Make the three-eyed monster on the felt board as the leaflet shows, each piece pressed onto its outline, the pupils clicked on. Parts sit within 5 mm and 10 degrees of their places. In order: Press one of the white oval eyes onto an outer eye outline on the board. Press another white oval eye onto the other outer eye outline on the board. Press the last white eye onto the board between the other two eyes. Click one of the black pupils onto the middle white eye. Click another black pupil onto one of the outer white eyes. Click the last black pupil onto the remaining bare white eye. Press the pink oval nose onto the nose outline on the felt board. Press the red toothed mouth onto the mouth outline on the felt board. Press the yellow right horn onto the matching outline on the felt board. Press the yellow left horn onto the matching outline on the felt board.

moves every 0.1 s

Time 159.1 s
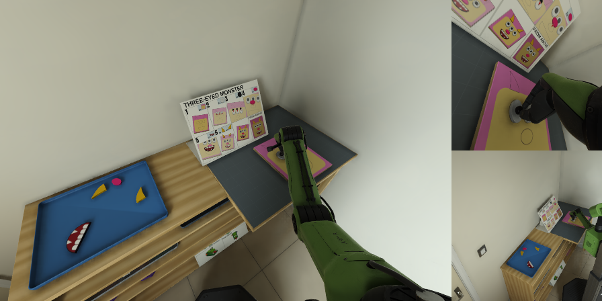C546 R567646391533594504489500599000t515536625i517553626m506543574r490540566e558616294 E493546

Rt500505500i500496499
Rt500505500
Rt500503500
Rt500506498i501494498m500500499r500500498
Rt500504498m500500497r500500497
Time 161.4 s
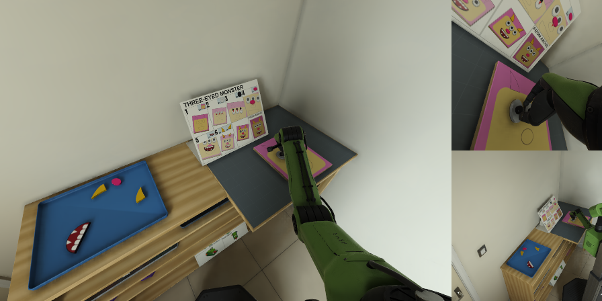C546 R567645391534594504489500599016t515524625i516568627m506543571r490540563e557616294 E493546

R497469493500501499500m500500502r500500503
R495462488i500505499m500500501
R493460482
R492460476499501500500
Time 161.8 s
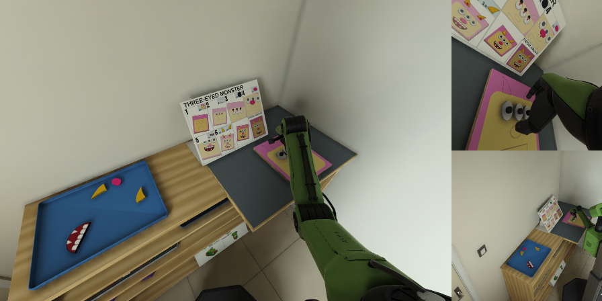C546 R565631387534594504489499599038t515510624i515584625m506543574r490540566e558615295 E493546

R491461472
R491461471
R491463472
R492466474499501500500
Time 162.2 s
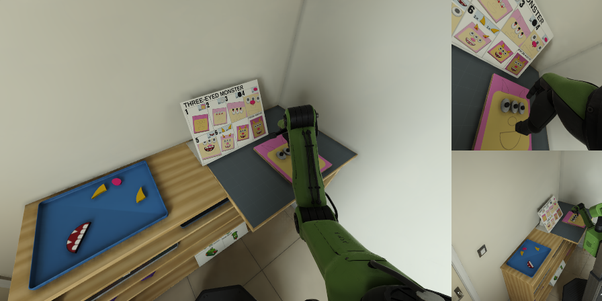C546 R561615375534594504490500600038t515510624i515584625m506543574r490540566e559615295 E493546

R494473479
R496481485
R498490492
hold
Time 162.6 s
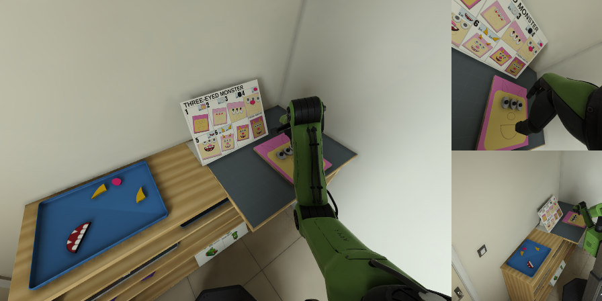C546 R559607369534594503491500600038t515510624i515584625m506543574r490540566e559614296 E493546

hold
R500500500500500500500
hold
B500500505
B500500513
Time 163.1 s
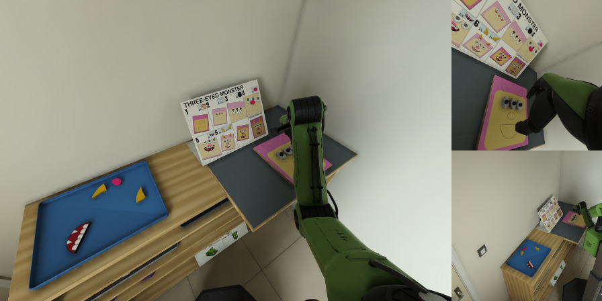C546 R559606368534594503491500600038t515510624i515584625m506543574r490540566e559614296 E493546

B500500524
R498501501 B500500534
B500500544
B500500553
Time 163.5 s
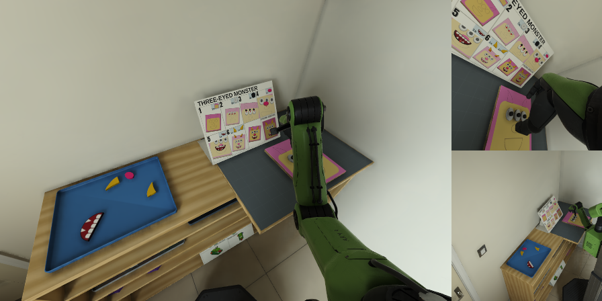C546 R559607369534594503490500600038t515510624i515584625m506543574r490540566e558614296 E493546

B500500560
B500500567
R499500500500500500500 B500500573
B500500579
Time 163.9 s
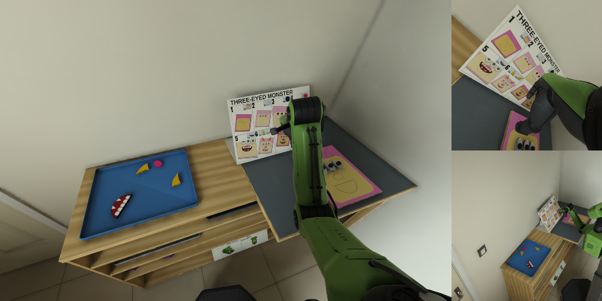C546 R559607369534594503490500600038t515510624i515584625m506543574r490540566e558614296 E493546

B500500582
R499499500 B500500584
B500500586
B500500586
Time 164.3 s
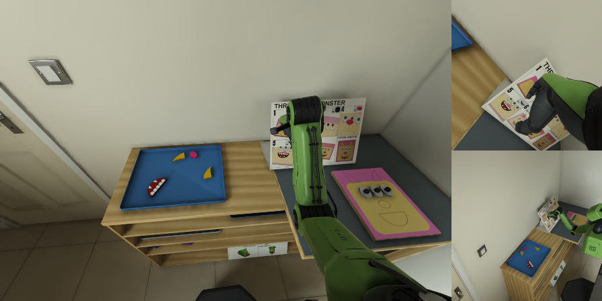C546 R559607369534594503490500600038t515510624i515584625m506543574r490540566e558614296 E493546

R499500500 B500500585
B500500583
B500500580
B500500575
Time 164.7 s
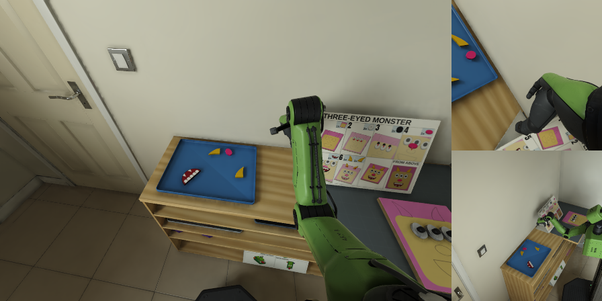C546 R559607369534594503490500600038t515510624i515584625m506543574r490540566e558614296 E493546

B500500570
R500500500 B500500562
B500500555
B500500546
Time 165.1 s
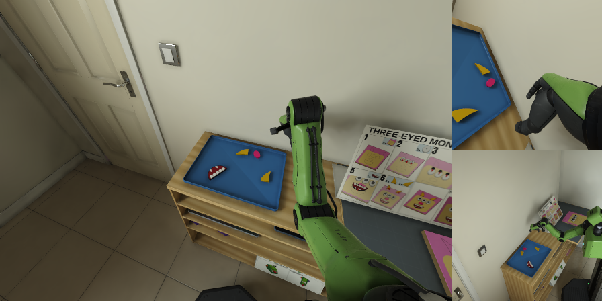C546 R559607369534594503490500600038t515510624i515584625m506543574r490540566e558614296 E493546

R500500499 B500500537
B500500527
R501500499 B500500517
hold
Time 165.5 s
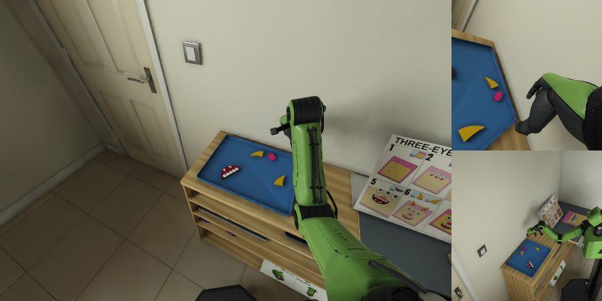C546 R559607369534594503491500600038t515510624i515584625m506543574r490540566e559614296 E493546

R501500500
hold
hold
hold
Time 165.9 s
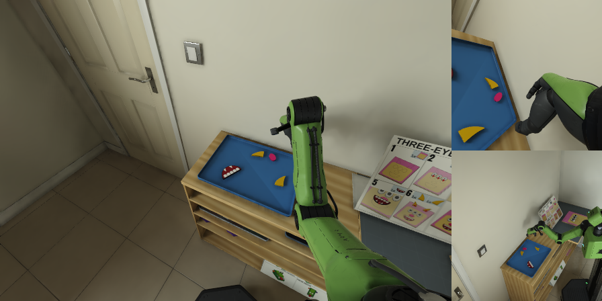C546 R559607369534594503491500600038t515510624i515584625m506543574r490540566e559614296 E493546

R500508505
R500517511
R499529519499500501500
R498537525499499502500
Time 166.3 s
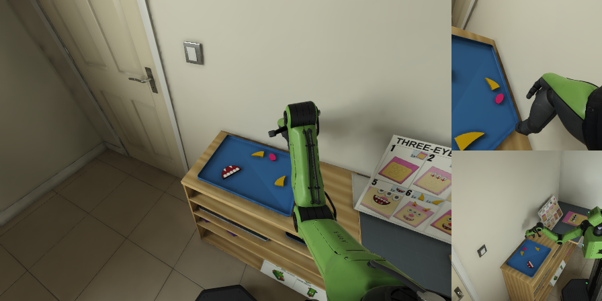C546 R559615374533595502490501600038t515510624i515584625m506543574r490540566e558615295 E493546

R498544528500499502500
R499546528501499502500
R499545527501499502500
R498543526501499502500
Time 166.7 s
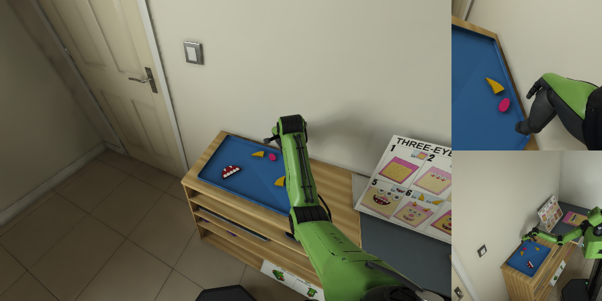C546 R559631384530595502489501599038t515510624i515584625m506543574r490540566e556616294 E493546

R498534521501499502500
R499524514
R500512507
hold
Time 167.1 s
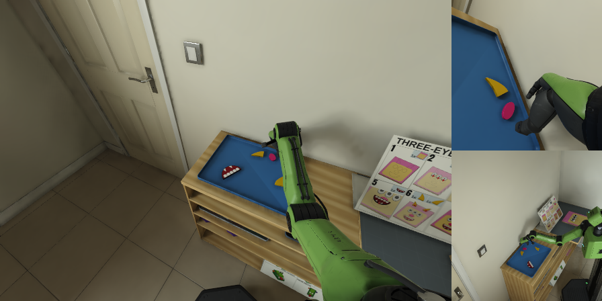C546 R559642390529596503488501599038t515510624i515584625m506543574r490540566e554616296 E493546

hold
R499500500
R499502500
R497509500500500501500
R495518500
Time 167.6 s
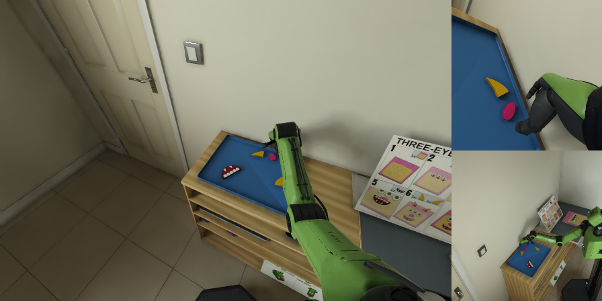C546 R558644391528596503488500599038t515510624i515584625m506543574r490540566e554616295 E493546

R494524499500499501500
R496525499500499501500
R498520500
R500515500
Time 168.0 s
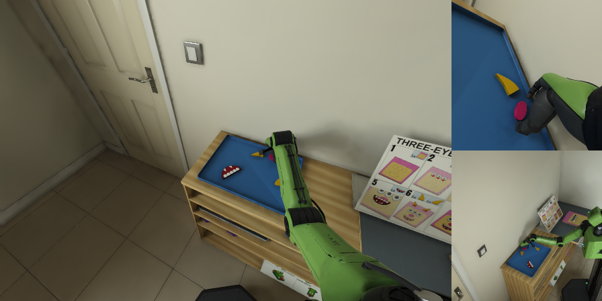C546 R557653390527596503487500599038t515510624i515584625m506543574r490540566e552618293 E493546

R500508500
hold
hold
Rt501507500i500494500
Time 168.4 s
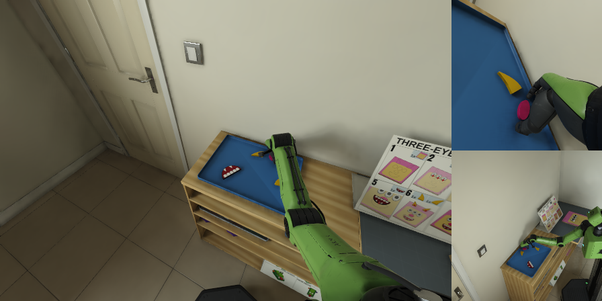C546 R557655391527596503487500599038t515510624i515584625m506543574r490540566e552618293 E493546

hold
hold
Ri500495500
Rt501503500i500495500
Rt500504500
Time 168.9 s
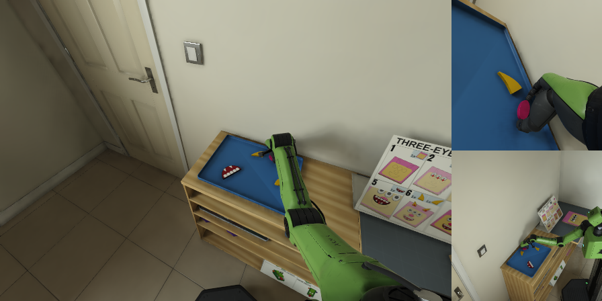C546 R557655391527596503487500599029t515515624i515576625m506543574r490540566e552618293 E493546

Ri500496500
R500501500t500505500i500496500
Rt501503500i501497500
Rt501505499i501495499m500500497r500500497
hold
Rt501506499i500494499m500500497r500500497
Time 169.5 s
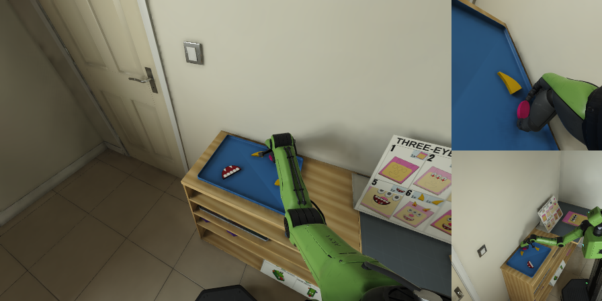C546 R557655390527596503487500599027t514517624i515575625m506543572r490541563e552618293 E493546

Rm500500497r500500497
hold
Rm500500497r500501498
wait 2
Rm500501498r500501499
R500500500
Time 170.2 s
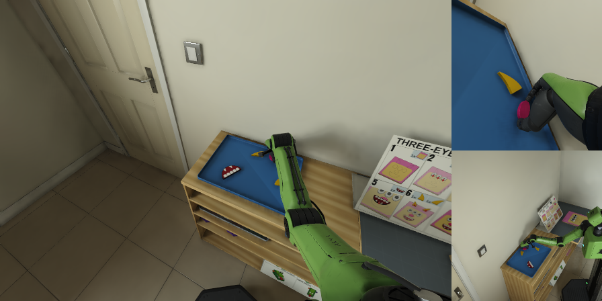C546 R557655390527596503487500599027t514517624i515574625m506543567r490542560e552618293 E493546

hold
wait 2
R500495500
R500487500
R504476496500502500500
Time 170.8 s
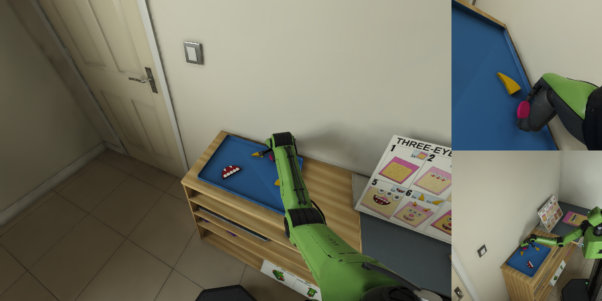C546 R556654390527596503487500599027t515517624i515574625m506544566r490542559e552618293 E493546

R510469488499505500500
R517469478499508500500
R523474469499511500500
R528482462498513500500
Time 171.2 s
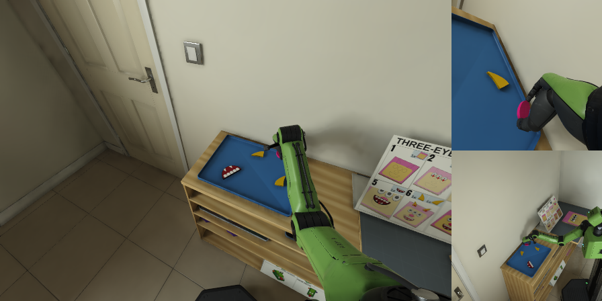C546 R563641382527596500498501600027t515517624i515574625m506544566r490542559e558619290 E493546

R529490458497515500500
R529495457497515499500
R528498456497515499500
R527500455497515498500
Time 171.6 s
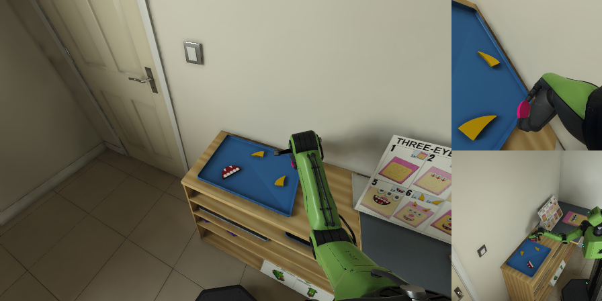C546 R574638365527596492518503598027t515517624i515574625m506544566r490542559e569622280 E493546

R526502455496516498500
R524503454496517498500
R521505453497517498500
R514510453497517499500
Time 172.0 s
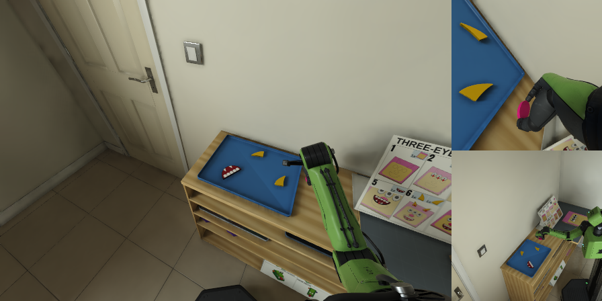C546 R583639346526595482540506591027t515517624i515574625m506544566r490542559e580623268 E493546

R505515454497516501500t499506500i501494500
R498517461497514503500
R496515472498510503500
R496509484499506502500
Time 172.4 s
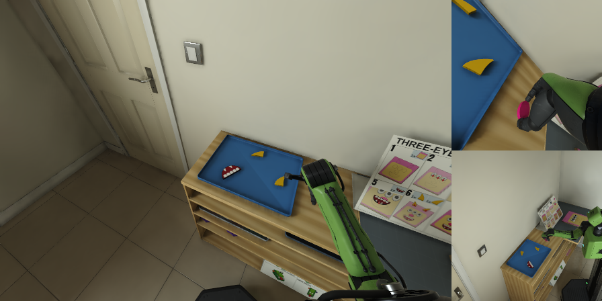C546 R583645330519595475556510582027t514517625i515574626m506544566r490542559e584624258 E493546

R498504493
Rt501504499i501496499m500500501r500499500
R500501500499500500500
Rm500500502r500499501
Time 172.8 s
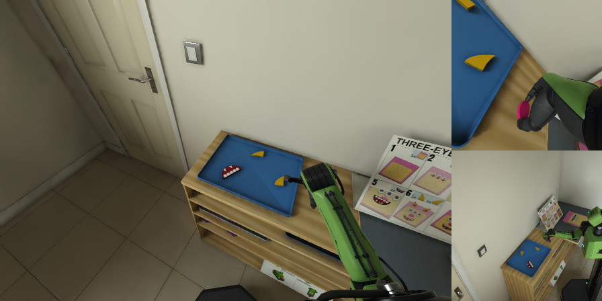C546 R583646328518595474558511581027t514517624i515574625m506544567r490542559e584625256 E493546

B500500498
B500500489
Rt500505500 B500500475
Rt500506500i500495500m500500499 B500500460
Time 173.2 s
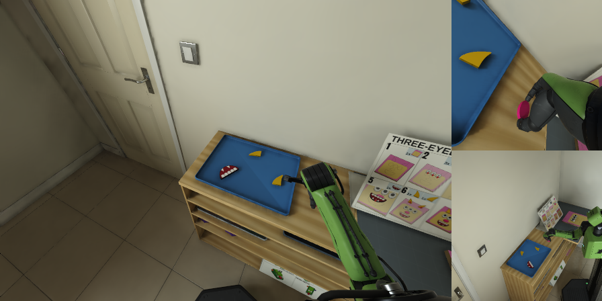C546 R583646328518595473558511581027t514517624i516574625m506544568r490541560e584625256 E493546

R501499499r500501499 B500500448
Rt501506499i500494499 B500500438
R500500499m500500499 B500500430
B500500424
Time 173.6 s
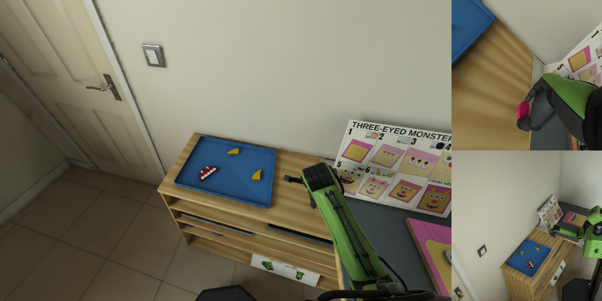C546 R583646328518595473558511581027t515517624i515574625m506544567r490542559e584624256 E493546

R500500499500501500500 B500500420
B500500419
B500500422
B500500426
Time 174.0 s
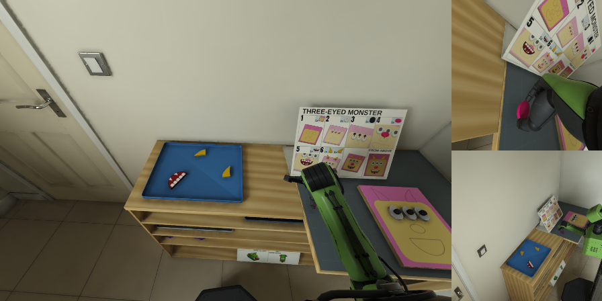C546 R583646327518595473559511580027t515517624i515574625m506544566r490542559e585625254 E493546

B500500432
B500500441
B500500452
B500500464
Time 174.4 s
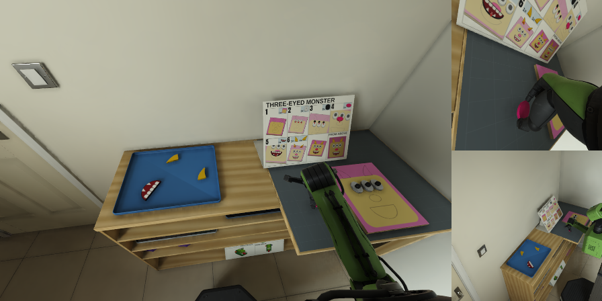C546 R583646327518595473559511580027t515517624i515574625m506544566r490542559e584625256 E493546

R499500501 B500500477
R499500501500499500500
hold
hold
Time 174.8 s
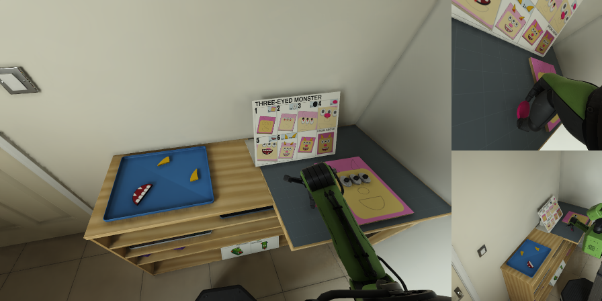C546 R583646328518595474558511581027t515517624i515574625m506544566r490542559e584625256 E493546

hold
hold
R503495504502502500500
R506489510505505500500
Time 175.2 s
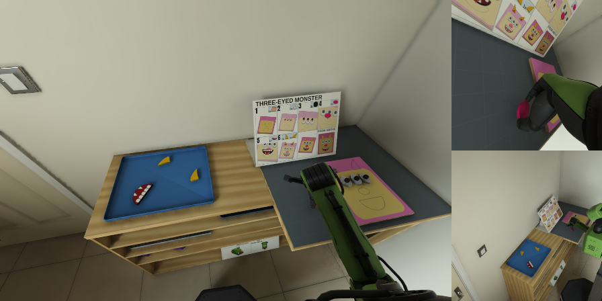C546 R583646328518595474559511580027t515517624i515574625m506544566r490542559e584624257 E493546

R512482517508509499500
R520477521509512499500
R531477522507514497500
R540482520504515496500
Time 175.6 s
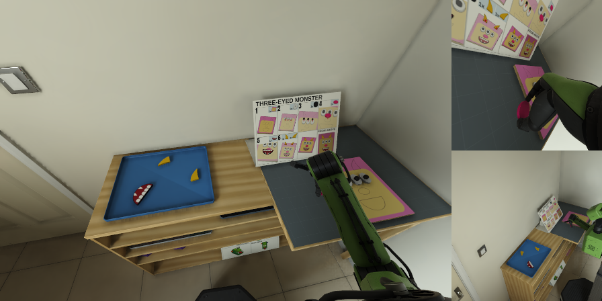C546 R591637336517597482571501571027t515517624i515574625m506544566r490542559e588620264 E493546

R546488517501517496500
R550493513500518496500
R552497509499518497500
R553500506498518497500
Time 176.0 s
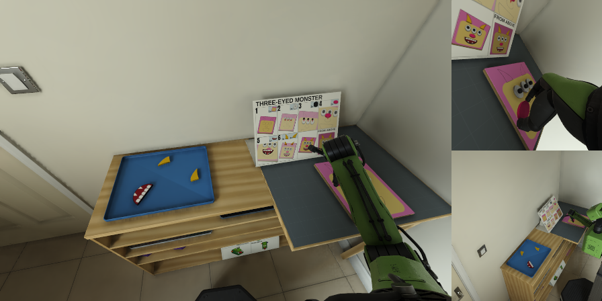C546 R611634342516596478586498551027t515517624i515574625m506544566r490542559e594612271 E493546

R553502503498517498500
R554504501498517499500
R551508498499516500500
R548510497500515500500
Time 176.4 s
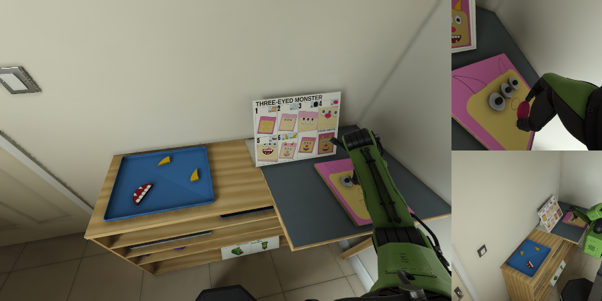C546 R632636343510595472596498529027t515517624i515574625m506544566r490542559e598605277 E493546

R537510495500511500500
R526507496501507500500
R512504498501503499500
hold
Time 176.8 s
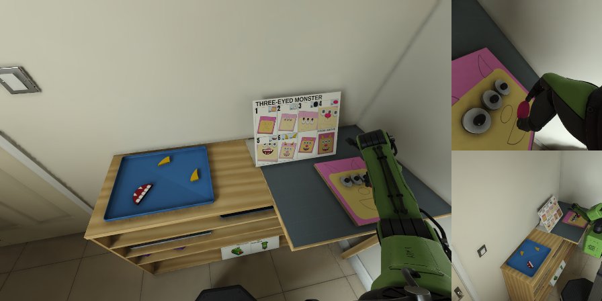C546 R643639342506596471599499517027t515517624i515574625m506544566r490542559e599601279 E493546

hold
R499500499500500500500
R500501500
R498509502
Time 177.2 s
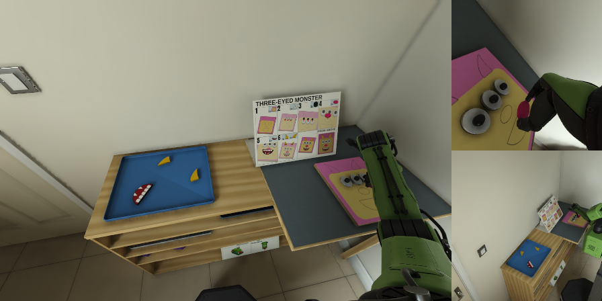C546 R643639341506596471599498517027t515517624i515574625m506544566r490542559e599601279 E493546

R497518503501498501500
R496524503502498501500
R498525502
R499521501501499501500
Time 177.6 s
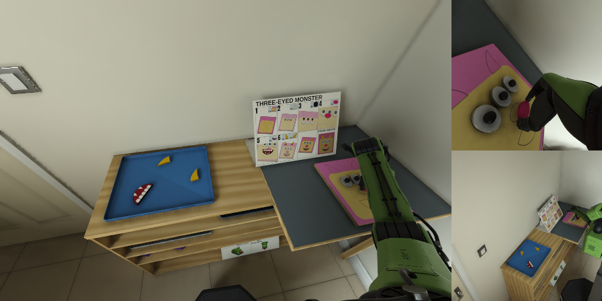C546 R642648343506596473598499519027t515517624i515574625m506544566r490542559e597604278 E493546

R499515500
R499508500501500500500
hold
R500501500500500500500
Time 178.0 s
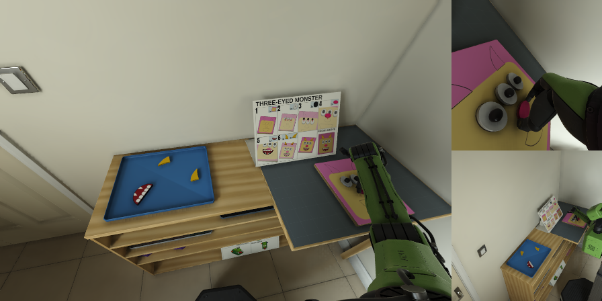C546 R642652343505597474598500519027t515517624i515574625m506544566r490542559e596605278 E493546

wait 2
R500500500t500505500i501496500
Rt500502500i500499500
R500499500t500499500i500501500
R499498500t500498500i500502500
R499495500t500497500i500503500
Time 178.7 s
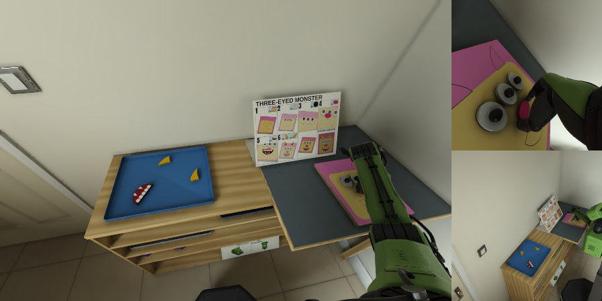C546 R642651343505596474598500519029t514516624i515576625m506544566r490542559e596605278 E493546

R499492500t500496500i500504500
R500490500500500500500t500498500i500504500m500500502r500499502
R501492499499500499500m500499505r500499504
R501496499m500500506r500499505
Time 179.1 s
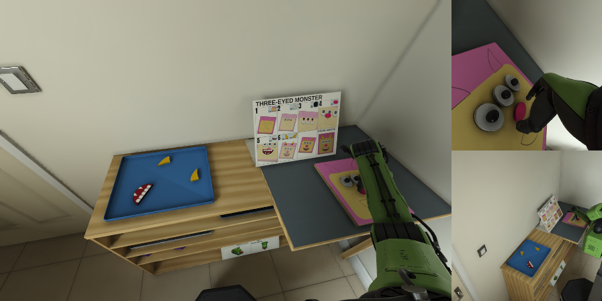C546 R642648343506596473598499519034t514513624i515580625m506544569r490541561e597604278 E493546

R500499499m500500505r500499504
Rr500499503
Rm500500502
Rt500505500i500496500
Rt500512500i500488500
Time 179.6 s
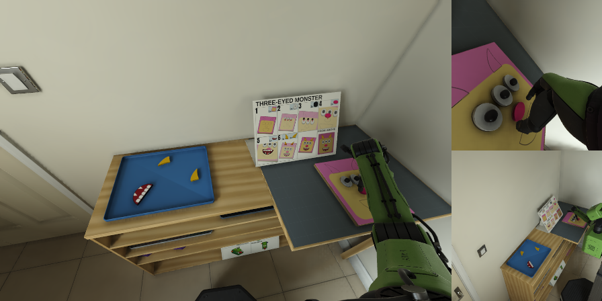C546 R642648342506596473598499519033t514514624i515579625m506544574r490540566e597604278 E493546

Rt500512500i500488500
Rt500511500i500490500
Rt501509498i501491498m500500499r500500499
Rt500501500i500497500m499500500r500500501
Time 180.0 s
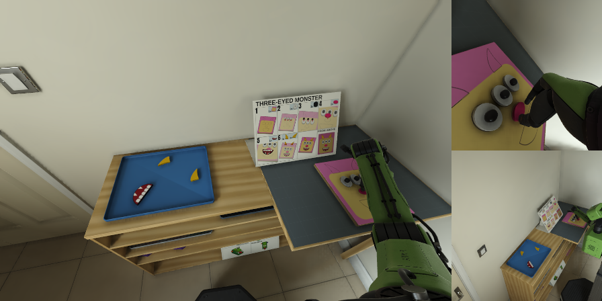C546 R642648342506596473598499519014t514527624i515567625m506544574r490540566e597604278 E493546

Rt501506498i501493498m500500499r500501500
Rt502517495i503482494m500500497r500501498
Rt500502500i500498500m500500501r499500500
Rt501507499i501494499m500500499r500500498
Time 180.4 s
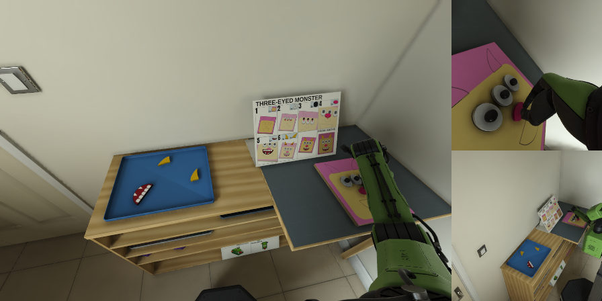C546 R642648342506596473598499519000t516539621i517553622m506544572r490541565e597604278 E493546

Rt499489503i498512504m500500502r500499501
Rt499492502r500500501
hold
hold
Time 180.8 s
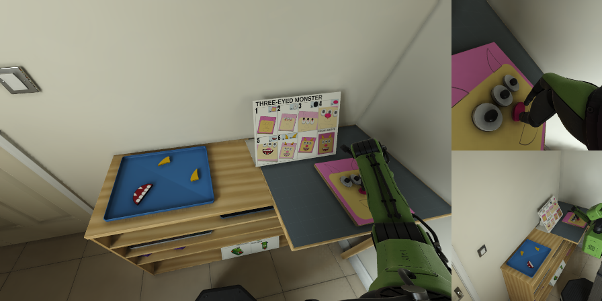C546 R642648342506596473598499519008t515530624i516563625m506544574r490540566e597604278 E493546

hold
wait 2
R500503500500500500500
R500507500
R501511499
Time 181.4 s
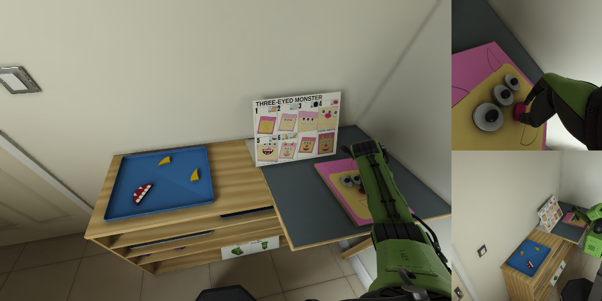C546 R642649342506596473598500519011t515529624i515564626m506544574r490540566e597605278 E493546

R502512498500500500500
R502512498
R503512498i500502500
Rt501501500
